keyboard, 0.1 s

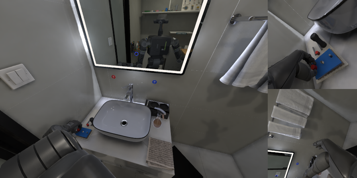R 520 312 20, -50 -9 86, 78 39 50, 96, tips 15 -12 123, 21 106 124, 4 106 125, -13 107 122, -28 104 102. L -458 694 382, -14 98 11, -22 8 -97, 14, tips 15 -33 124, 25 -61 126, 6 -62 125, -10 -43 56, -22 -42 51. Base. Head 35 36. Camera 1439, -1 60 80, 100 1 0

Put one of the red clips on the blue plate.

L> z4 index 0 -1 0
